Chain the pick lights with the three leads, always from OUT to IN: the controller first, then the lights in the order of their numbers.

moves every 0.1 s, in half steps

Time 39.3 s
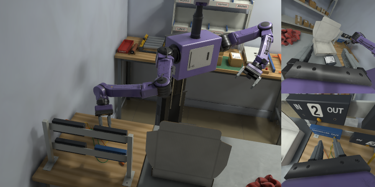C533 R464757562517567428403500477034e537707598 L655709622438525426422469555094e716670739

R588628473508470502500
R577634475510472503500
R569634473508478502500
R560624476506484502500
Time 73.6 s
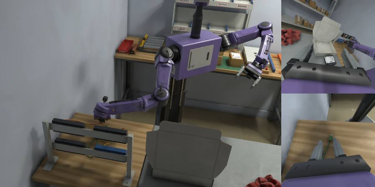C533 R453779617494576565600501508034e536729605 L655708622438525426422469555094e716670739

R491562533504552499500
R494562531504552499500
R495556526504550499500
R499546520504546499500
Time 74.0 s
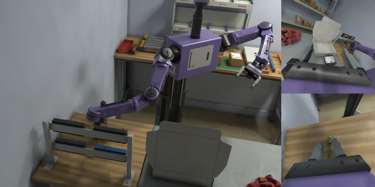C533 R452790622516573566597500477034e523731609 L655708622438525426422469555094e716670739

R500534515502536499500
R502522509502526499500
R503512505
R502506501500508500500
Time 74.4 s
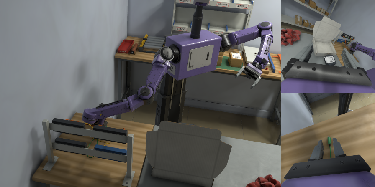C533 R452794624525572564593500463034e516731612 L655708622438525426422469555094e716670739

hold
R500500500
hold
hold
R507518512501502498493
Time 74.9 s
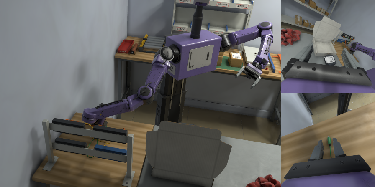C533 R452794624526573564593500462034e515731612 L655708622438525426422469555094e716670739

R510536523
R513554528502504499500
R510556523
R505546514
